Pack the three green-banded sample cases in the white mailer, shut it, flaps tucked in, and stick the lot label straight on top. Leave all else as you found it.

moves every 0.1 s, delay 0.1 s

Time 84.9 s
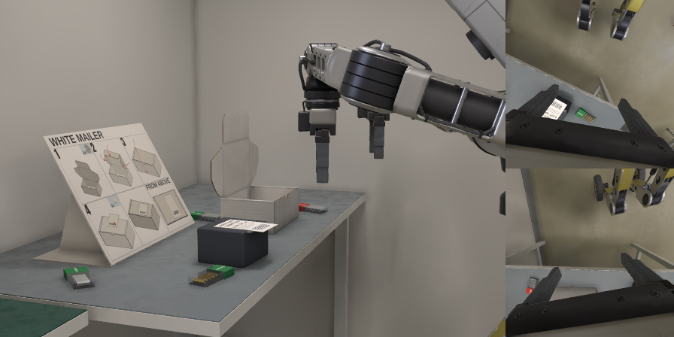C508 R569545639500600500492500400110e620522677 L529547562500600500492500400110e541501491

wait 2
L499500502501501501500
L498501504502502501500
L496502506503503502500e500500500
L494502508505505504500e501497498
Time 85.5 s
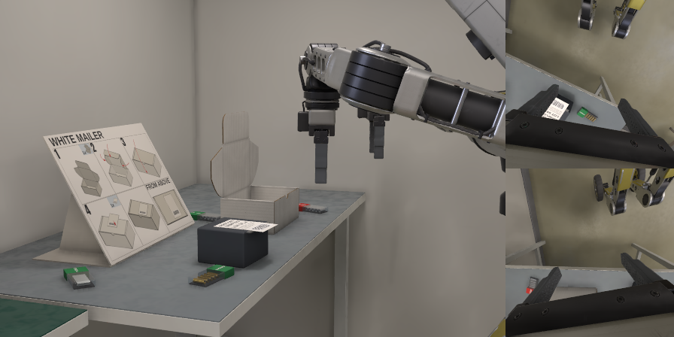C508 R569545638500600500492500400110e620522677 L528547564498600503489503401110e540501491

L493502511506507505500e501497497
L492502513507508506500e501497497
L491502515509509507500e501496496
L489501517510511508500e501497496
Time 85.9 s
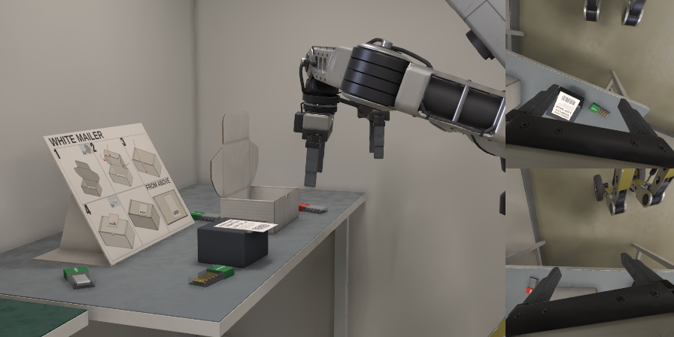C508 R569545639500600500492500400110e621522677 L525548569490598514476512404110e541499490

L488500518510513509500e501497496
L488498520511514511500e502496495
L488496522512516513500e502495495
L488494523512518515500e502495495
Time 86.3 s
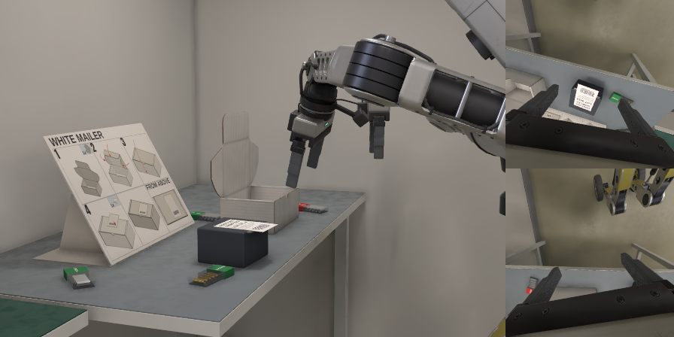C508 R569545639500600500492500400110e620523677 L519547578479592533453521414110e542498489

L489493523512519516500e502495494
L491490524513520517500e502495494
L494487524513522519500e502496493
L497485523513523521500e503494493
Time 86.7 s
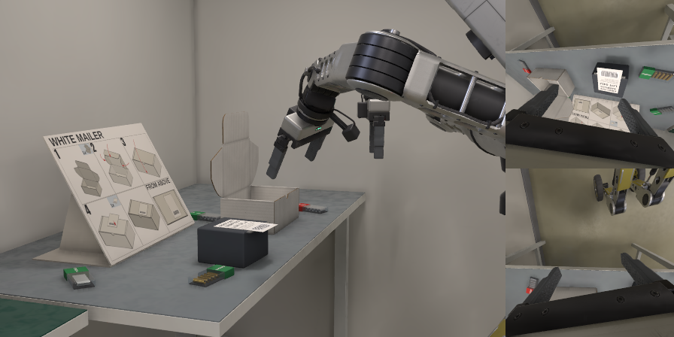C508 R569545638500600500492500400110e621522677 L515543589471577557424518437110e543495486

L501482521513524523500e503494493
L505479520513525525500e503494492
L506473518513526530500e504493493
L504461517513528539500e504493492
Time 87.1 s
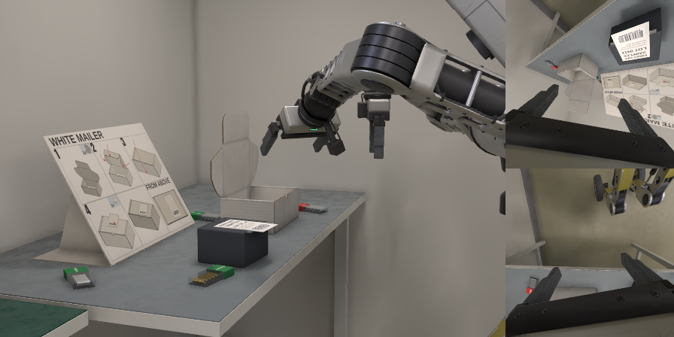C508 R569545638500600500492500400110e621522677 L516534597472552581404491472110e544492483

L506453514512528546500e504493492
L511453509510527549500
L519458505508527550500
L526466501506527550500
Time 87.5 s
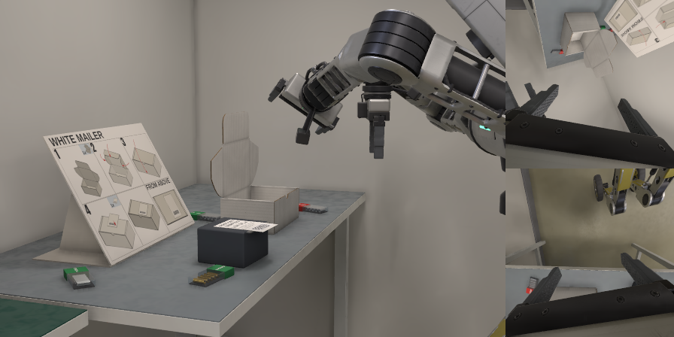C508 R569545638500600500492500400110e621522677 L522514602484522596430428504110e546489480

L532475497504528549500
L536486493503529549500e504495493
L536496488501529548500e503499492
L534507482499529546500e504497492
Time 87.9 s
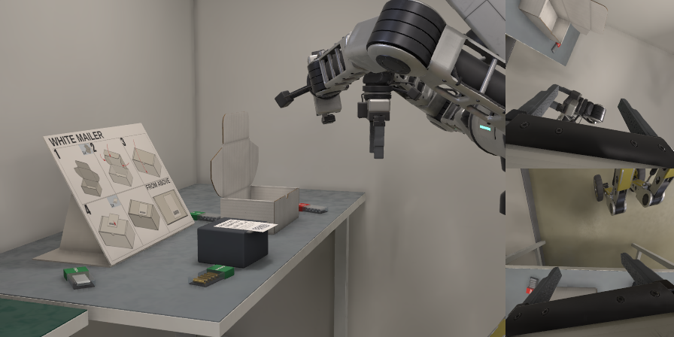C508 R569545639500600500492500400110e621522677 L537507599513517598504401517110e548487477

L531515478498529545500
L526522473496529543500
L519528469494529541500
L512532466492529538500e504496495
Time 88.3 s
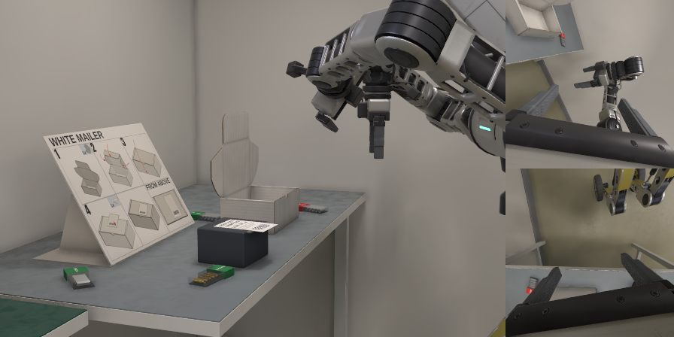C508 R569545638500600500492500400110e620522677 L548516588536540584569428505110e551484473

L505533463490528535500e504497495
L497532461488526533500e505495495
L491530459487525530500e505495496
L486526459487523527500e504496496
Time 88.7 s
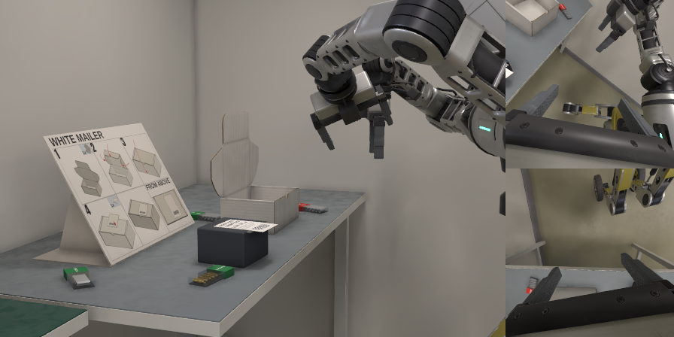C508 R569545639500600500492500400110e620523677 L548530570537572559593469480110e553482471

L482522459486521525500e504496496
L481518460485519522500e504495497
L480514462485517519500e504496498
L479510465486515517500e503497498
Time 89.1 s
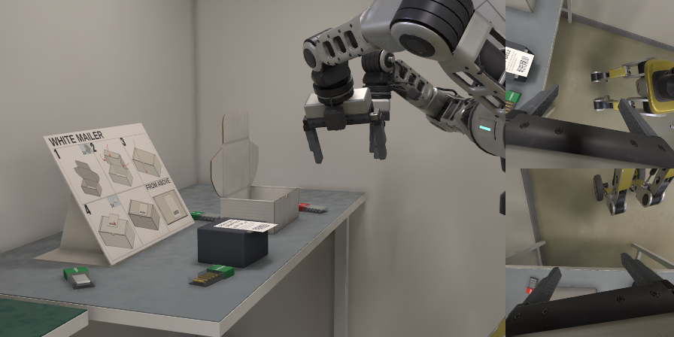C508 R569545638500600500492500400110e620522677 L540539553523592532589493456110e555481469

L479506468487513515500e503497498
L481503471487511512500e503497499
L483502474488509510500e502498499
L485501479490507509500
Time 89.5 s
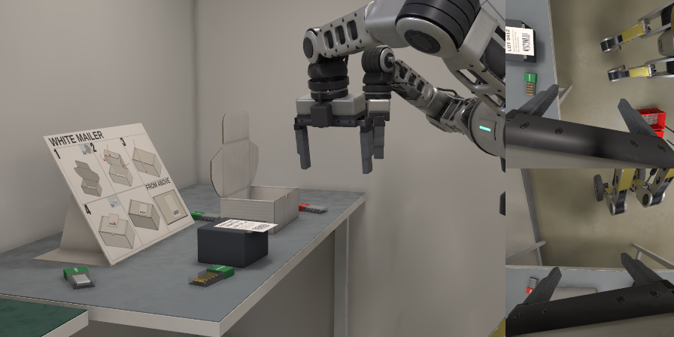C508 R569545639500600500492500400110e620523677 L532540539508599510581500441110e556480467

L489499483492505507500
L492499487494504505500
L494499491496503503500
L497499496
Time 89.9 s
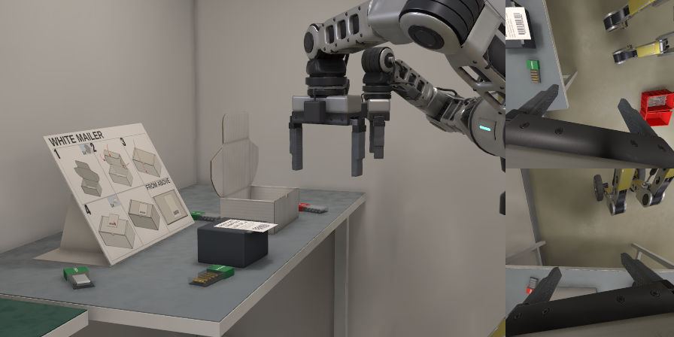C508 R569545638500600500492500400110e620522677 L528540533500600501577500436110e557479467

L499500499
L500500500
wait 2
B502500501
B512500508
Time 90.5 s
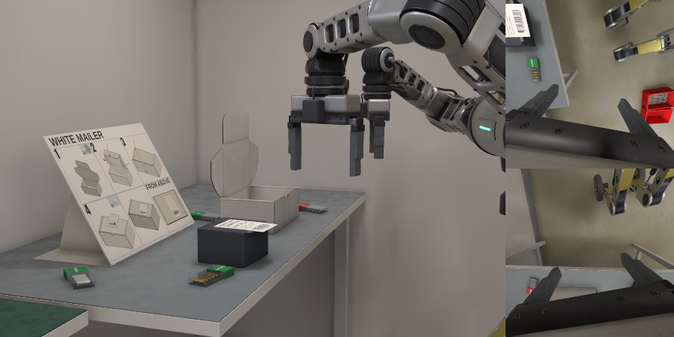C508 R568545638500600500492500400110e620522677 L527540533500600500577500436110e557479467

B524500516
B530501520
B524501516
hold
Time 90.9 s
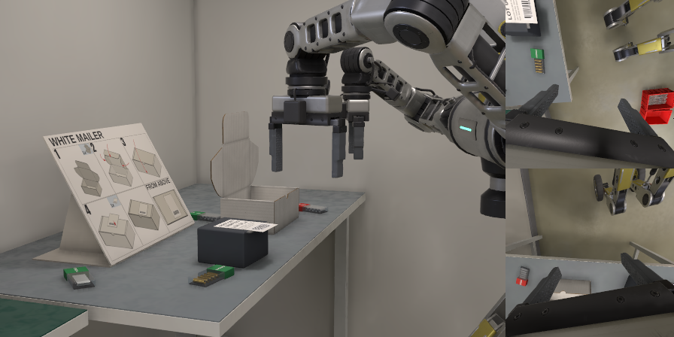C508 R553545636500600500497500400110e603522677 L517540528500600500580500440110e550479464

hold
hold
hold
hold
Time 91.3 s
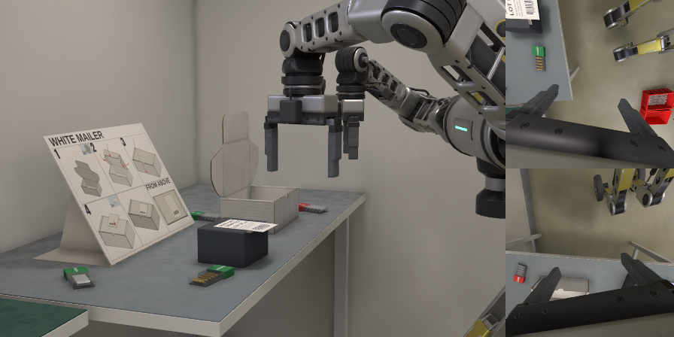C508 R553545636500600500497500400110e603522677 L517540528500600500580500440110e550479464

hold
R496502496500503500462e494501500 Le500500500
R492504492500506500500e487502500
R490503490500508500500e484503498 Le500500500
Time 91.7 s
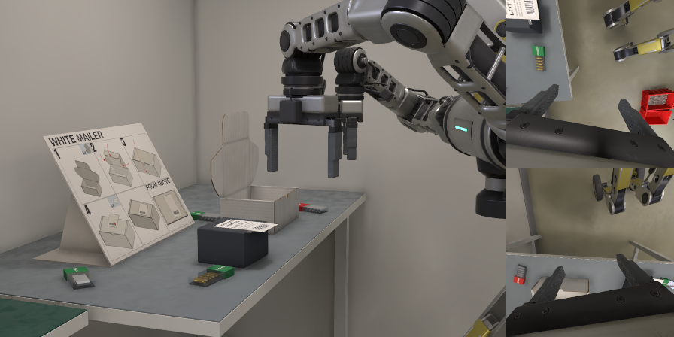C508 R551546634500600500492500400072e600523677 L517540528500600500580500440110e550478464

R490504491500508500500
R490503491500507500500
R491504490500507500500
R490504490500508500500e484501497
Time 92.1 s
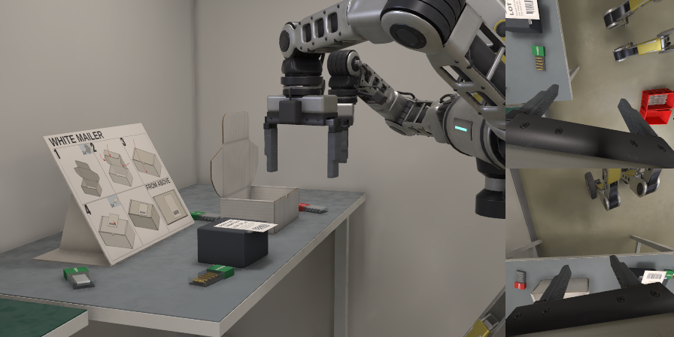C508 R547548630500600500481500402072e592525676 L517540528500600500580500440110e550479464

R481508482500515500500e474502494
R471512472500522500500e459506488
R466514467500526500500e457500485
R465513466500527501500e461494484
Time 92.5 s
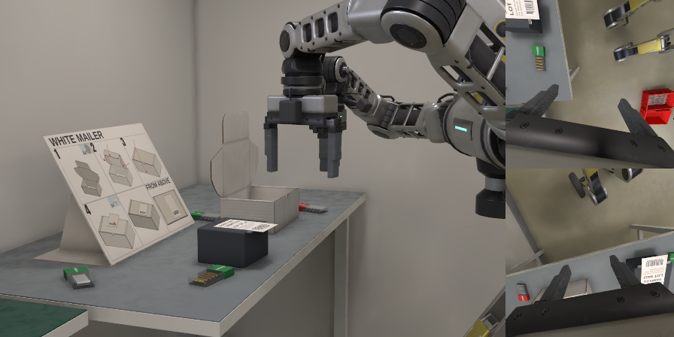C508 R536552619501600500453501412072e577526671 L517540528500600500580500440110e550479464

R466513466500527501500e463488482
R466514466500527500500e465489479 Le500501500
R465513467499527501500e465495476
R465513466499527501500e466501473
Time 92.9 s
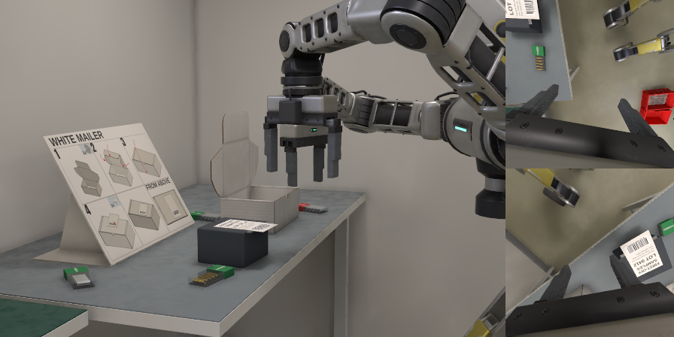C508 R521558604500600500421501438072e561522661 L517540528500600500580500440110e550479464

R465514466500528501500
R465515466500528501500
R465514466499527501500
R465514466499527500500
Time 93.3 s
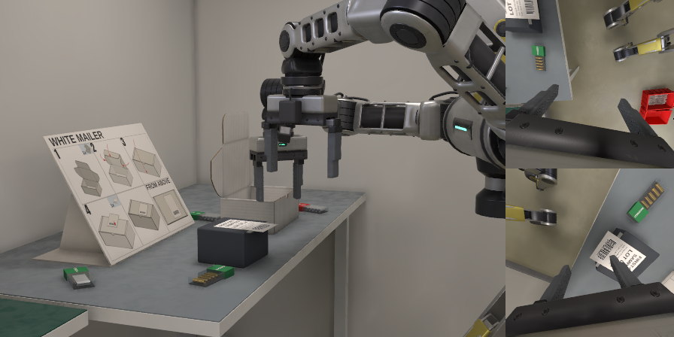C508 R506564589500600500403500476072e547524646 L517540528500600500580500440110e550479464

R465514466500527500500
R465514466500527501500
R465514466499527501500
R465514467499527501500
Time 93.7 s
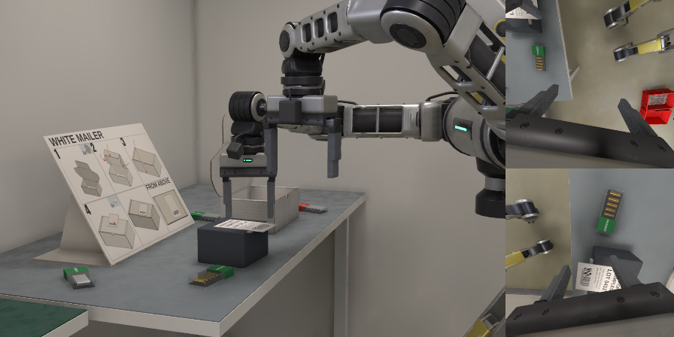C508 R491570573501600500401501516072e537525628 L517540528500600500580500440110e550479464

R465514467500527501500
R466514466500527501500
R477510477499518501500
R491504491499507501500
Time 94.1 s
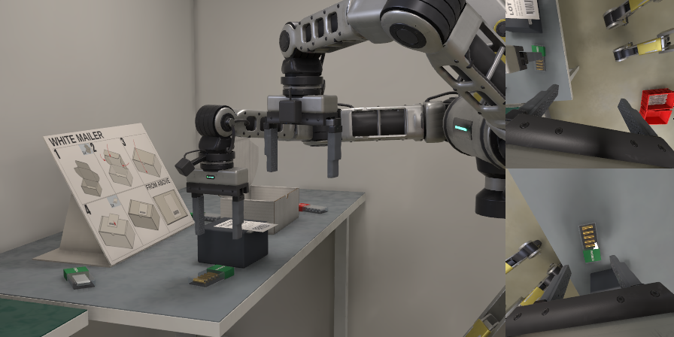C508 R478575560500600501413500550072e533526607 L517540528500600500580500440110e550479464

hold
hold
R499516499
R499532498
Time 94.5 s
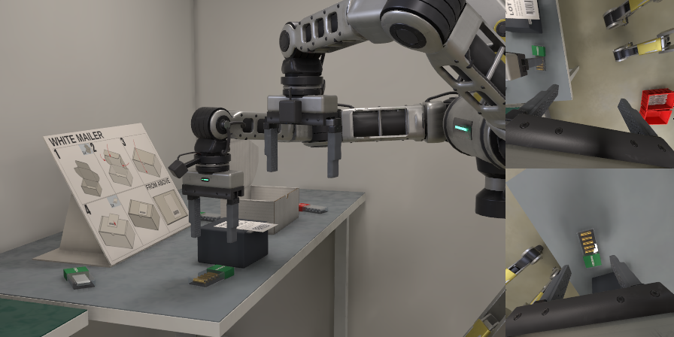C508 R478578560500600500414500551072e533527606 L517540528500600500580500440110e550479464

R499539498
R499536499
R500526500
R500514500500500500460
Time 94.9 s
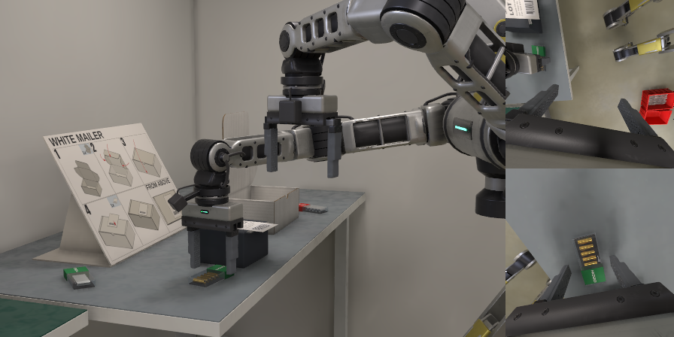C508 R477593559500600500414500551072e534534605 L517540528500600500580500440110e550479464

R500505500500500500460
R500501500500500500460
R500500500500500500460
R500496500
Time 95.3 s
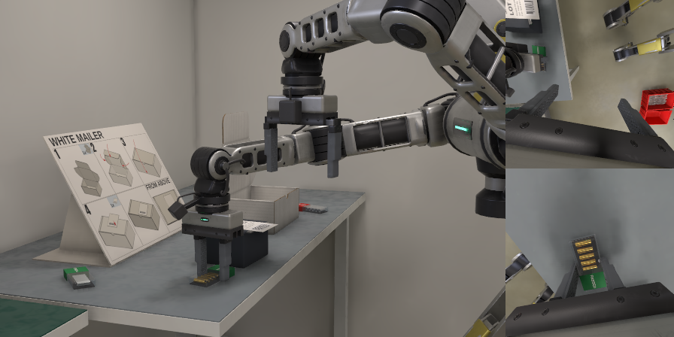C508 R477594559500600500414500551041e534535604 L517540528500600500580500440110e550479464

R500477500
R500455500
R501447500500497500500
R503453501500491500500
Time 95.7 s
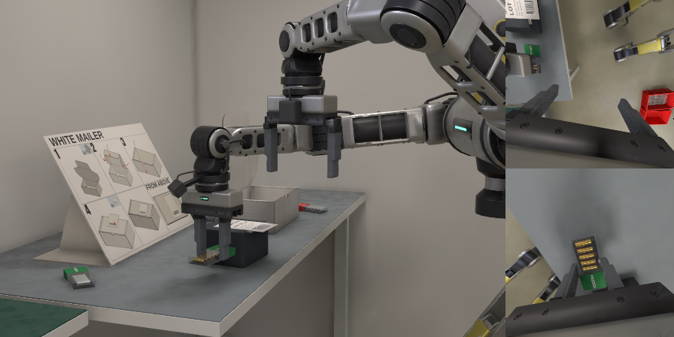C508 R478578559500600500413500549041e533527606 L517540528500600500580500440110e550479464

R506466504500481500500
R509480506500472499500
R511490507500465499500
R512495507500462500500
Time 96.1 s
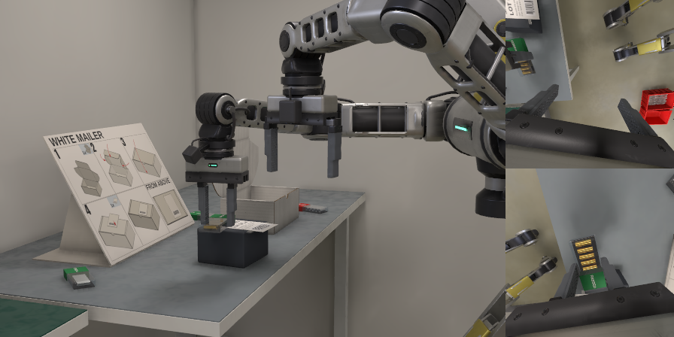C508 R481568562500600500401500512041e533522611 L517540528500600500580500440110e550479464

R513497507500461500500
R513499507500461499500
R512499507500461499500
R512499508500461500500
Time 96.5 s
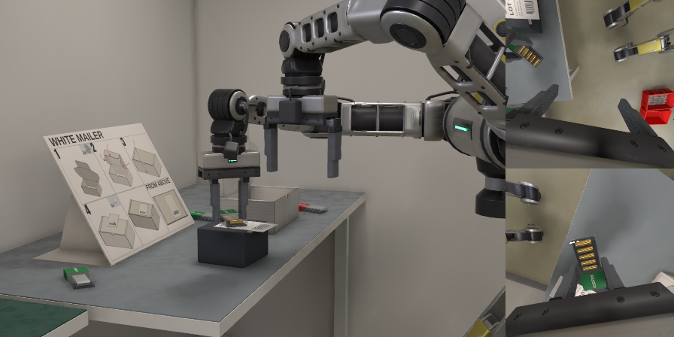C508 R487567565500600500411500454041e534522618 L517540528500600500580500440110e550479464

R513498508500461500500
R513498507500461499500
R512498507500461499500
R512498507500461500500
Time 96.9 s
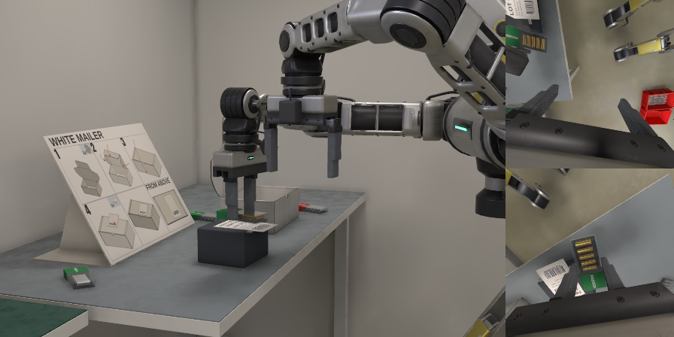C508 R492566568500600500452500412041e536522625 L517540528500600500580500440110e550479464

R512498507500461500500
R512498507500461500500
R513499508500461499500
R513499508500461499500
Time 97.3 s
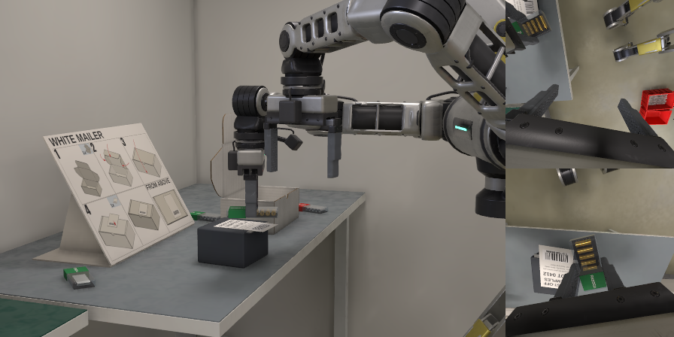C508 R498566572500600500510500401041e538522631 L517540528500600500580500440110e550479464

R512498507500461500500
R511498506500463500500
R507499504500477500500
hold
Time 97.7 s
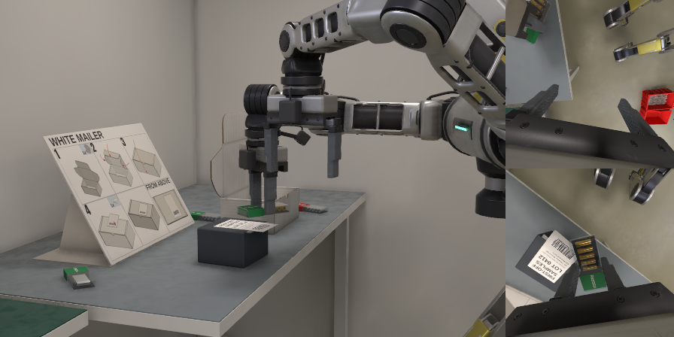C508 R502565574500600500556500417041e540522635 L517540528500600500580500440110e550479464

hold
hold
B500500498
B500500493
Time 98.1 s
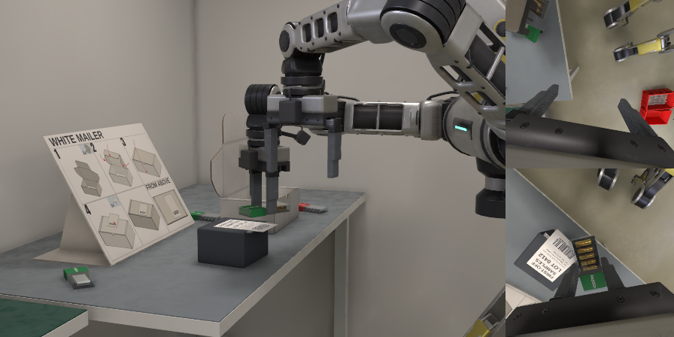C508 R502565575500600500556500417041e540522635 L517540528500600500580500440110e550479464

B500500486
B500500479
B500500471
R500500501 L500500501 B500500464
